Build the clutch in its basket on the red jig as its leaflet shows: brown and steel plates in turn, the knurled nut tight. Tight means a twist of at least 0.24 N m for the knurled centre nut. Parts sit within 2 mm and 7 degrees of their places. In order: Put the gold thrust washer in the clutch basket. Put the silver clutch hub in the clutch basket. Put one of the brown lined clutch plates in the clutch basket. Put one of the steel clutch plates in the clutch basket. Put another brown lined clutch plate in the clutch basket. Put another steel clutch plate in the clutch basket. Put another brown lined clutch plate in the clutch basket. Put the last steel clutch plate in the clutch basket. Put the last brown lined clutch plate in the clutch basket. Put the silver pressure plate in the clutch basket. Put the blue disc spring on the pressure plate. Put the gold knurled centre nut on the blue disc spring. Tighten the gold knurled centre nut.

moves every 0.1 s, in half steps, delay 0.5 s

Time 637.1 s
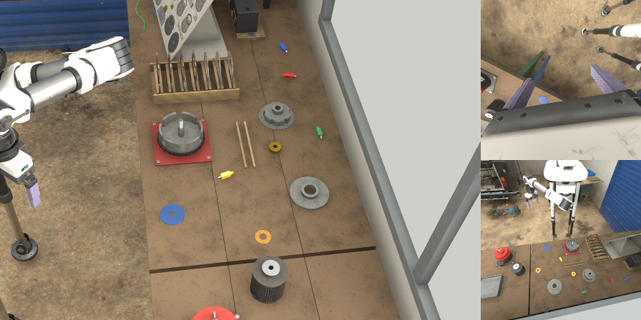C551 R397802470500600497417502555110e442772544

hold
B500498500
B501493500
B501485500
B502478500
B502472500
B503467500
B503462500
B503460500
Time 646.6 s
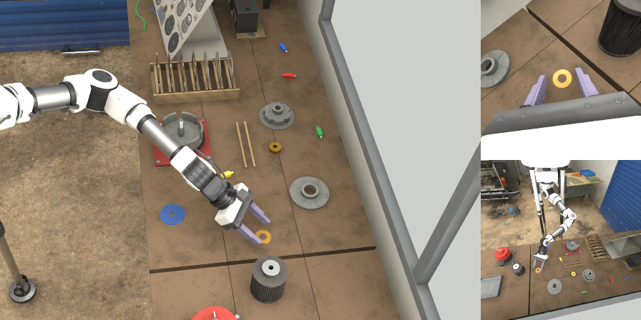C551 R538863489572564473465500406056e427818562

hold
hold
hold
hold
R504508508
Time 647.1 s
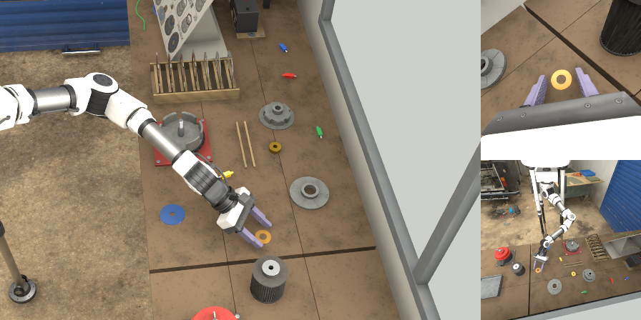C551 R539865488572564472465500406056e428820561

hold
hold
hold
hold
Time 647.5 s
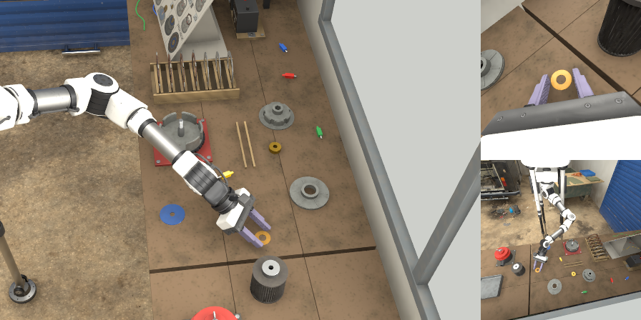C551 R539865487572564472464499407042e428819560

R500482507502498501500
R494454515
R476426535500496500500e482460541
R456420557500494500500
R442426577500492500500
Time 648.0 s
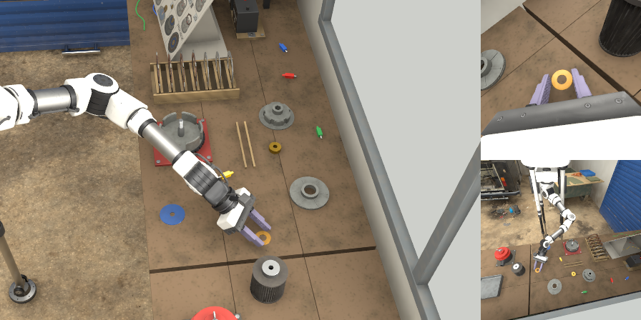C551 R539865487572564472464499407041e428820561

R434438586499492502500
R429446592499490502500
R427452596500490500500
R424462596500490500500e404476555
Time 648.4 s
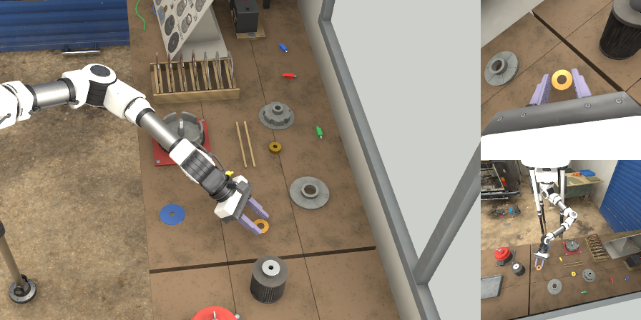C551 R535855493572564474467500406041e426815565

R423470598499488502500e397474551
R424476601499488502500
R422480599499488502500
R421486601500488500500
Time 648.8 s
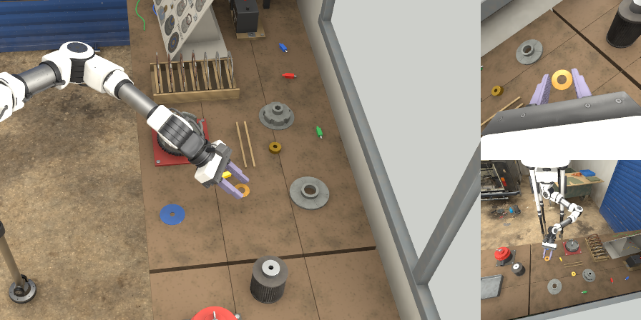C551 R521842511574564479473500404041e412810579

R421494601500490500500
R423502598500490500500
R429508592500492500500
R443514573499494502500e415486497
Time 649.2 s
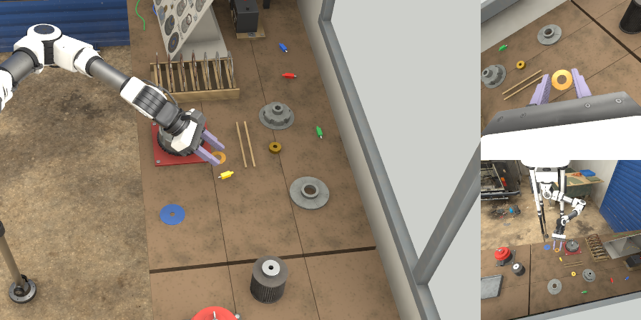C551 R503835534576564486482500402041e384805591

R459516552
R479512527502498501500
hold
hold
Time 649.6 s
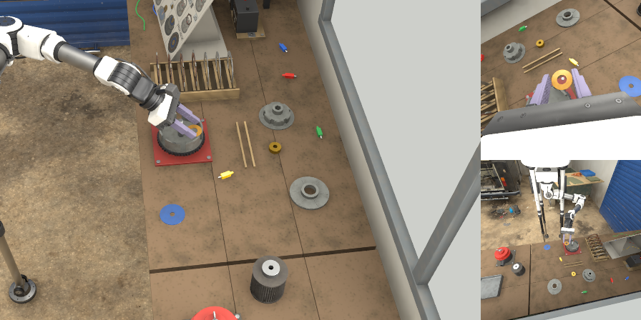C551 R489835552577564491488500401041e365803593

hold
R498510513498500499500
R496522527497500498500
R496532524497500498500
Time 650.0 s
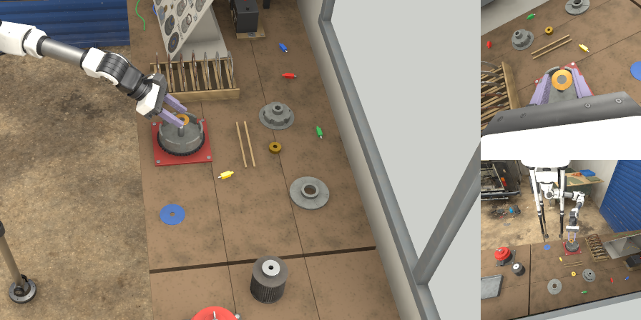C551 R482837561576564493490500400041e352802593

R498532511
R499522502
hold
hold
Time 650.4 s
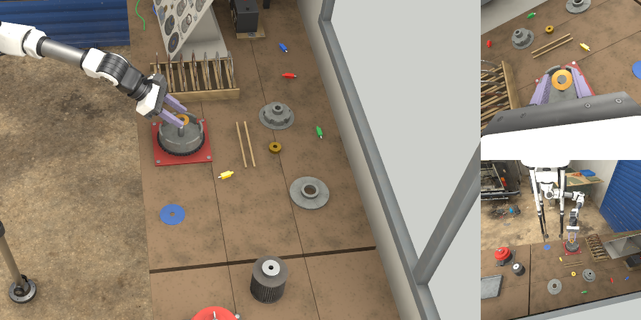C551 R482840563577564492490499400041e350803592

hold
R498520499
R498540499
R500548500
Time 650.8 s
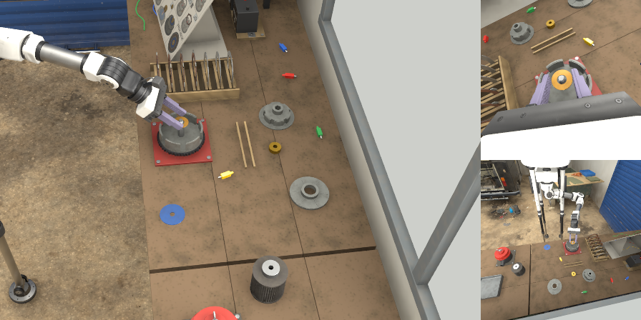C551 R481844565577563492490499400041e349805591

R500546500
R498540499
R498536499
R498514499
hold
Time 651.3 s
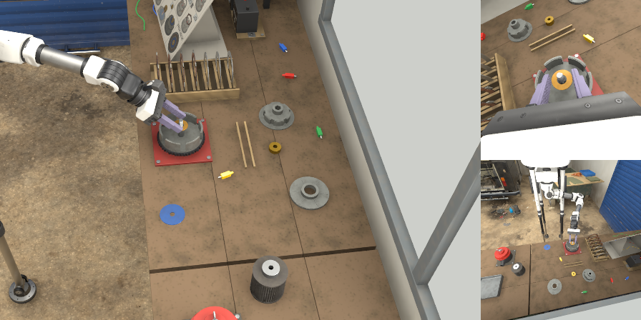C551 R481848565577563492490499400041e349808591

hold
R500502500500500500510
R500502500500500500506
R500500500
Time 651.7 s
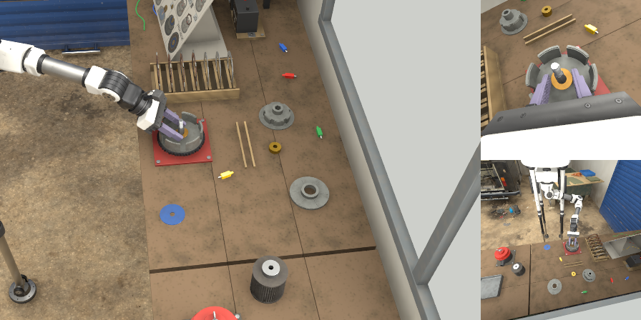C551 R482856565577563492491499400041e349813589

hold
hold
hold
hold
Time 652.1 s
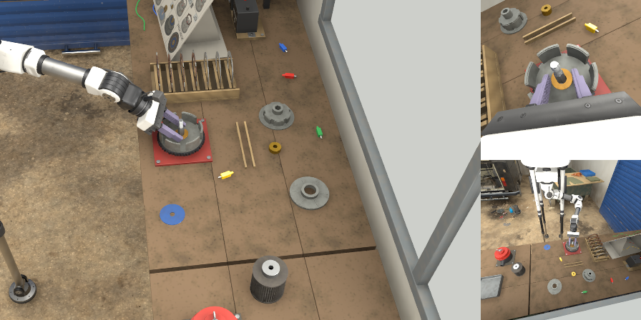C551 R481856565577563492491499400041e349814589

hold
R500474500
R504448501500498500508e507466512
R526434501500492500500
R551438503499484497500
R581448509501472496500
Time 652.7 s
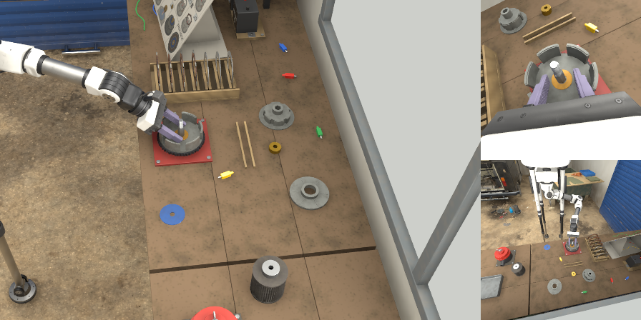C551 R481857565577563492491499400047e349814589

R600462520502464497500e612526499
R612476531502460497500e624522493
R614490542503458495500e626520482
R611502550503458495500e620518473
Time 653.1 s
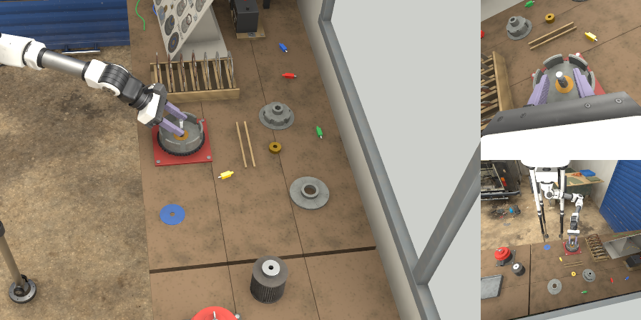C551 R483848565578563494493499400047e351809591

R606510553503458495500e615514467
R604518557503462495500e611506462
R604524557505466496500e610500456
R599528553505470496500e604496450
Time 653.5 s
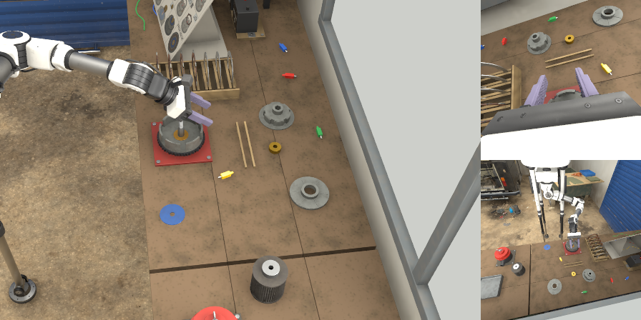C551 R506839570578561515520499402055e379814589

R589532547505474496500e594494448
R567532536504482498500e574484459
R546528524504490498500e551476475
R524514514
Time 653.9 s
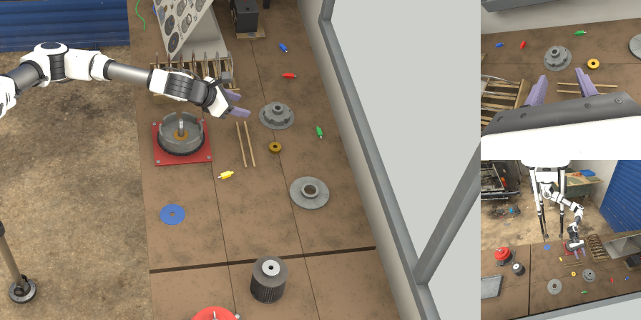C551 R528842581572559537546499411055e403815582

R507504507501498498500
hold
hold
hold
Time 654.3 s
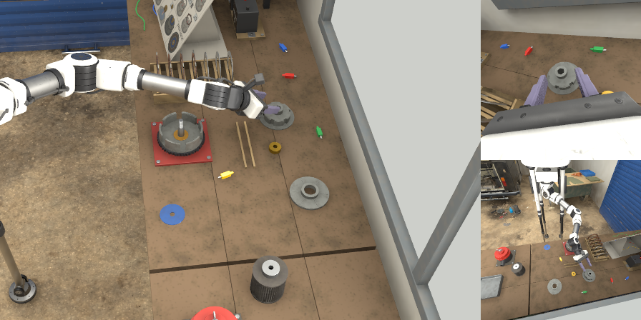C551 R544848589566557549559500420055e416814574

hold
hold
R502500501
hold
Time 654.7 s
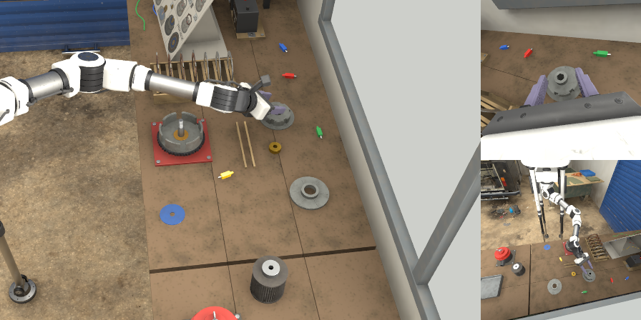C551 R547850591565556551561500421055e420812572

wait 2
R507524512498502499488
R513544523
R516548523
R514534515
R508520506
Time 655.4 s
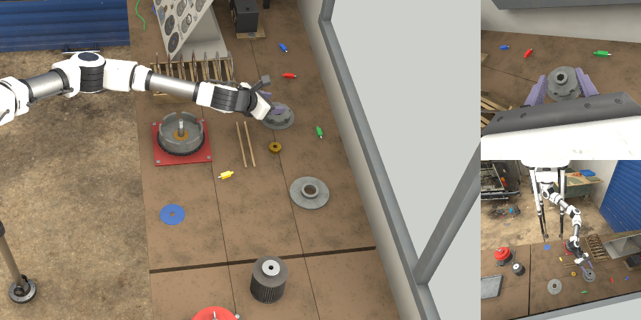C551 R547850591565556551561500421055e420812572

hold
hold
R500498500500500500473
hold
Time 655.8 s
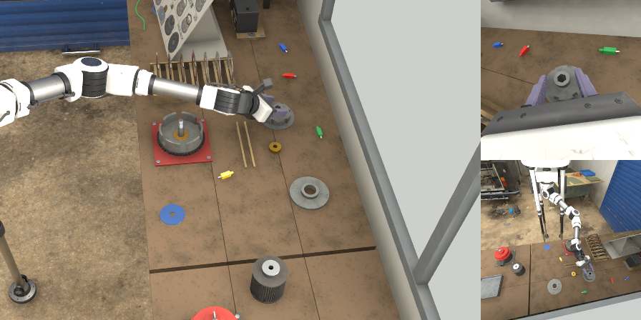C551 R550857595566556550561499420045e422814570

hold
hold
hold
hold
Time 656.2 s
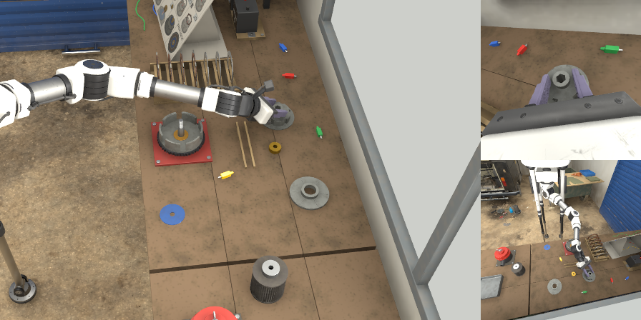C551 R551859595566556550561499420036e423815568

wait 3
R500498500
hold
hold
R494472498500502500500
R483446496
R457428495500506500500
R430426489500510500500e424478562
R410428487498514499500e405478568
R400438483498518499500
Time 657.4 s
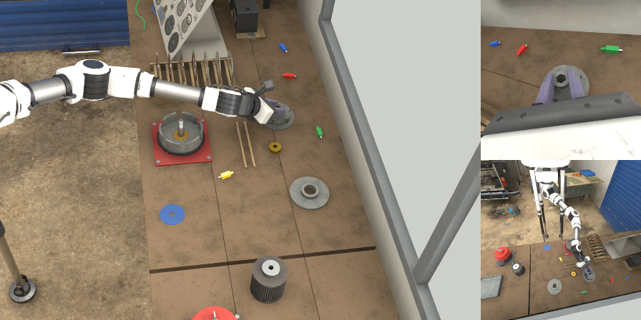C551 R551859595566557550560499420027e423814568

R394448481500518500500
R391454479500520500500
R390460476499520502500
R388466476499520502500e381484528
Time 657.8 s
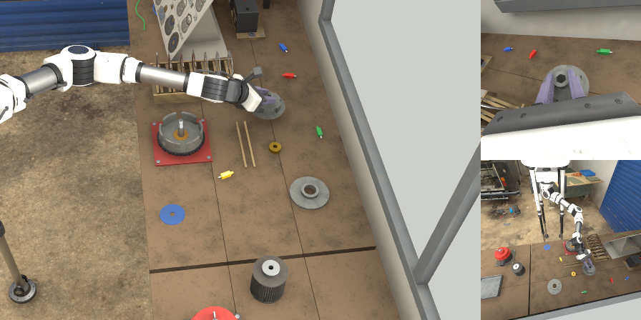C551 R537842593570556545555499416027e408810581

R387472471500522500500e378484518
R385478470498522499500e375484509
R386486465497520501500
R386492461499520502500
